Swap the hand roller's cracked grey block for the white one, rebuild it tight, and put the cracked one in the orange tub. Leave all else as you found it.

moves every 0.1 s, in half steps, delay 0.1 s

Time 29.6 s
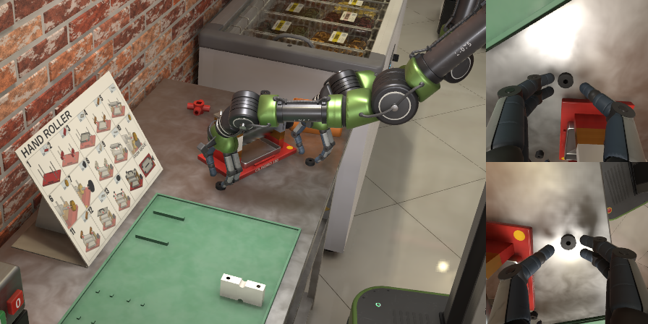C532 R564740650500600500585500447039t500472645i512528647m488527646e656680681 L502740614500600500433500574039t500528646i512473646m488473647e597663585

R479354518 L519354537500520500500
R472356524 L521354545500522500500
R460364534 L528364560500522498500
R442378548 L532378573500524498500
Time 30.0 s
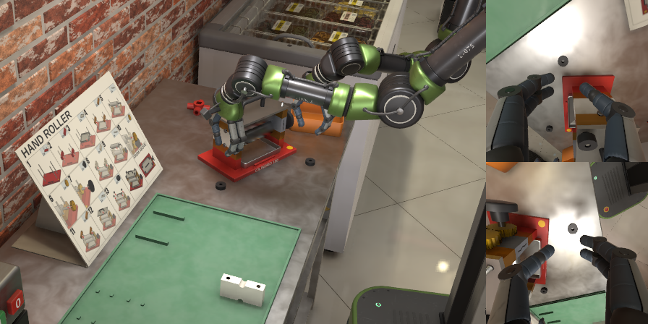C532 R561718652500600500585500447039t500472645i512528647m488527646e653679680 L504718619499600500440500580039t500528646i512473646m488473647e600665586

R422408562 L539406584500522498500
R404438575 L536436583500518500500
R392468586 L528466564500512500500
R389484590 L517486537
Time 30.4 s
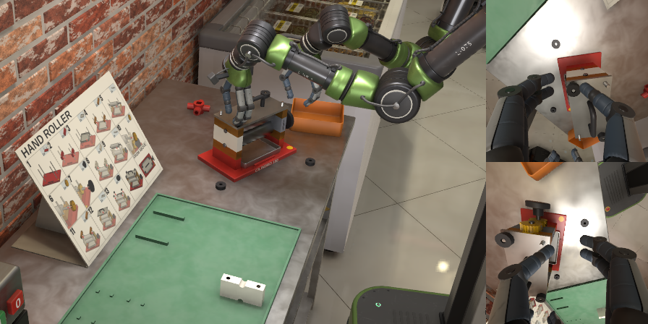C532 R550703660500600500585500447039t500472645i512528647m488527646e642677677 L509702630500600500450500587039t500528646i512473646m488473647e599664590

R398490583
R414490569 L505500505
R442494546
R470498526 L504500499
